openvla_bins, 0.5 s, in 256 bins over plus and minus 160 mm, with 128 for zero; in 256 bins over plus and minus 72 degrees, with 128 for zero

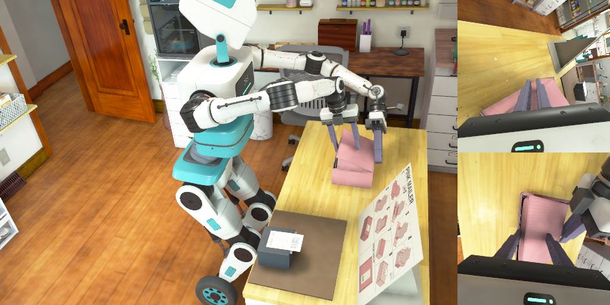R 444 -21 1639, 33 82 47, 88 -9 -46, 67. L 552 26 1613, -7 96 -25, -43 -26 -87, 14. Base. Camera 1846, -11 -81 -57

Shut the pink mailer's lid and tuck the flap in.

125 137 136 137 113 147 164 128 128 128 128 128 128 27 128 128 128
